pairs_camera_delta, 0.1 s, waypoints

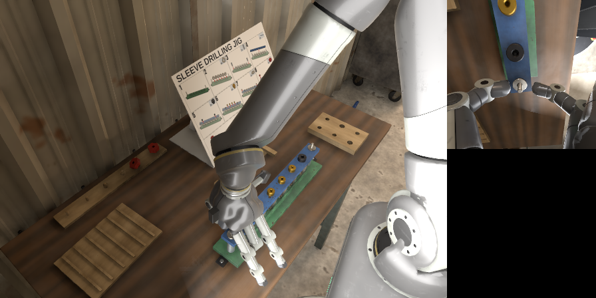R 22 199 825, -1 70 72, 65 55 -52, 33, tips 0 -30 157, 30 124 158, 0 27 160, -30 125 157. Base. Camera 816, 2 -70 -72

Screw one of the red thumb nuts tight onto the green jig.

position x=+0 y=-3 z=-3 rotation rx=+0.0 ry=+0.3 rz=+0.3 thumb thumb_x=+0 thumb_y=+0 thumb_z=+0 index index_x=+0 index_y=+1 index_z=+0 middle middle_x=+0 middle_y=+1 middle_z=+1 ring ring_x=+0 ring_y=-1 ring_z=+1 | base forward=+0 left=+0 turn_left=+0.0
